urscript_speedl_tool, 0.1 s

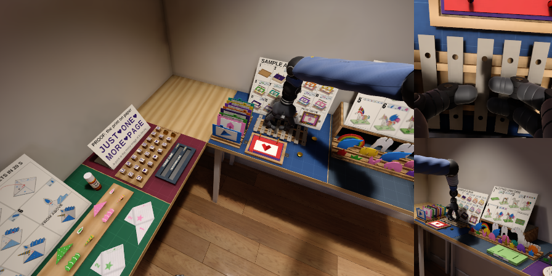R 379 787 757, 1 100 0, -91 1 41, 13, tips 0 -19 158, 15 16 159, -15 16 159. Base. Camera 1584, 0 75 66, 100 0 0

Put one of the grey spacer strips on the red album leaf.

speedl(in_tool([-0.002, 0.000, -0.004, 0.00, 0.00, 0.00]), a=5)
rq_move(255)
set_thumb([0.000, 0.000, 0.000])
set_index([0.000, 0.000, 0.000])
set_middle([0.000, 0.000, 0.000])
set_base([0.000, 0.000, 0.00])
